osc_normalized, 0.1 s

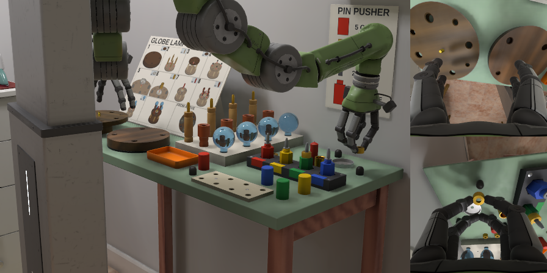R 586 -124 71, -1 14 -99, -99 -13 -1, 17, tips 18 -16 146, 18 17 146, -18 6 143, -18 -5 143. L 196 494 109, 0 0 -100, 34 -94 0, 126, tips 18 74 147, 18 -74 147, -18 -74 147, -18 74 147. Base. Camera -422 -1125 448, 49 84 -25, 86 -50 0

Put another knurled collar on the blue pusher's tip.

[-0.074, -0.018, 0.032, 0.004, 0.010, 0.278, 0.97, 0.000, 0.000, 0.000, 0.000, 0.000, 0.000, 0.000, 0.000, 0.000, 0.000, 0.000, 0.000, 0.000, 0.000, 0.000, 0.000, 0.000, 0.000, -1.00, 0.000, 0.000, 0.000, 0.000, 0.000, 0.000, 0.000, 0.000, 0.000, 0.000, 0.000, 0.000, 0.000, 0.000, 0.000]
